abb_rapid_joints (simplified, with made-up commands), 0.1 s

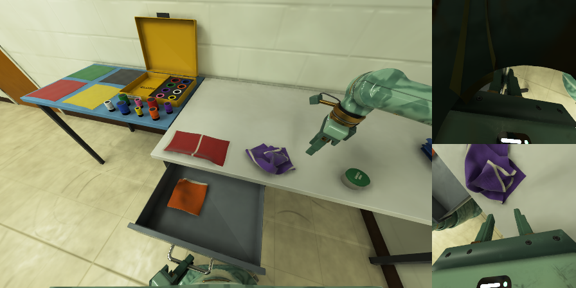R joints 101 66 -92 106 124 -99 17, 485 -324 933, 4 13 -99, 80 -59 -5, 43. L joints -41 29 -31 121 -42 -8 -38, 195 87 697, 66 -55 -51, -53 14 -84, 12. Torso joints 268. Base. Head 0 49. Camera 173 0 1300, 66 0 -75, 0 -100 0
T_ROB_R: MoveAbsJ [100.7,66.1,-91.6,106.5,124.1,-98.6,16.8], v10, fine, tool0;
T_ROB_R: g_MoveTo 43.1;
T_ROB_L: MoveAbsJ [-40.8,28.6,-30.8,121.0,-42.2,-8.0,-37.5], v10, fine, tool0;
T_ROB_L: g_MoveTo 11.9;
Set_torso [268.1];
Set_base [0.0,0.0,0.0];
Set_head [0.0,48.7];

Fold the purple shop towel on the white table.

T_ROB_R: MoveAbsJ [100.8,67.0,-92.3,106.0,123.8,-96.7,6.4], v50, fine, tool0;
T_ROB_L: MoveAbsJ [-40.8,28.7,-30.9,121.2,-42.1,-8.2,-37.5], v10, fine, tool0;
T_ROB_L: g_MoveTo 0.0;
Set_torso [267.1];
Set_base [-0.2,0.1,0.0];
Set_head [-0.1,48.6];
